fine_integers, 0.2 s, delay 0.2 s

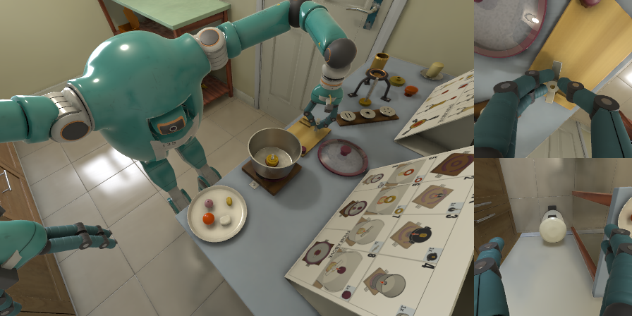R 426 -368 1053, 0 0 -100, 0 100 0, 126, tips 0 -75 146, 12 74 147, -12 74 147. L 468 360 912, 1 0 -100, -85 -52 -1, 8, tips 0 14 145, 12 -6 145, -12 -14 147. Base. Camera 683 -198 1422, -47 40 -79, 69 72 -5
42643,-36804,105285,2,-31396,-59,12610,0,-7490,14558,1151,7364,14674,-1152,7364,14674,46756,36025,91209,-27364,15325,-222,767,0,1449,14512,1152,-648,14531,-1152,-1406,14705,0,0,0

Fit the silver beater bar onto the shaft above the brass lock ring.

42637,-36834,105271,2,-31397,-64,12610,0,-7487,14560,1151,7360,14675,-1152,7360,14675,47165,28553,98881,-26282,17042,-341,0,0,1136,14436,1151,-719,14586,-1151,-1012,14588,3,12,0
